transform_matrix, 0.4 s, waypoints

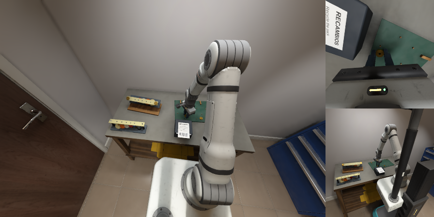R 517 44 52, 0 0 -100, 85 52 0, 24. Base. Head 8 51. Camera 0 160 746, 63 8 -77, 13 -99 0
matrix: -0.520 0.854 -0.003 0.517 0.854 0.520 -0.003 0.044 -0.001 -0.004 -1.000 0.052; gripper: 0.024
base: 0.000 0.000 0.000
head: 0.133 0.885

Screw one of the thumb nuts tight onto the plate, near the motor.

matrix: -0.629 0.777 -0.001 0.485 0.777 0.629 0.000 0.109 0.001 0.000 -1.000 0.107; gripper: 0.000
head: 0.131 0.885
